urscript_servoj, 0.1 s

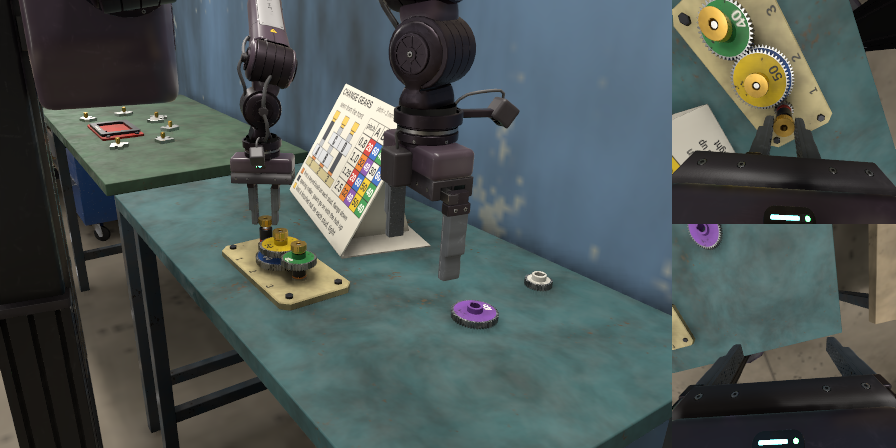R joints 8 112 -25 121 -65 10 117, 330 -438 1090, 0 0 -100, 0 -100 0, 110. L joints 91 17 -125 120 -59 -16 72, 289 60 947, 0 0 -100, -90 44 0, 26. Torso joints 883. Base. Camera 15 -965 1362, 35 86 -38, 93 -38 0
servoj([0.1445, 1.9542, -0.4434, 2.1198, -1.1315, 0.1796, 2.0470]) # right
rq_move(0) # right
servoj([1.5802, 0.2964, -2.1742, 2.0904, -1.0321, -0.2787, 1.2584]) # left
rq_move(194) # left
set_torso([0.883])
set_base([0.000, 0.000, 0.0000])

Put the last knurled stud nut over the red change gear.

servoj([0.1463, 1.9561, -0.4421, 2.1200, -1.1330, 0.1829, 2.0470]) # right
servoj([1.6362, 0.2553, -2.2277, 2.0989, -0.9741, -0.2511, 0.8006]) # left
rq_move(255) # left
set_torso([0.882])
set_base([0.000, 0.000, 0.0001])
